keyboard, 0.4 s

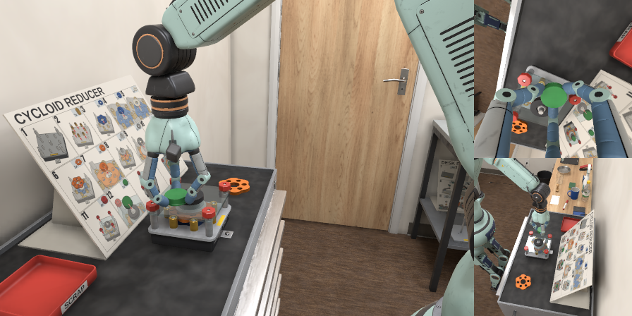R -108 303 580, 1 100 1, -94 0 33, 33, tips 0 -23 145, 22 13 145, -21 13 146. Base. Camera 1380, 0 37 93, 100 0 0

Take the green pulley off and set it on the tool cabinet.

> a10 f23 s40 e32 x15
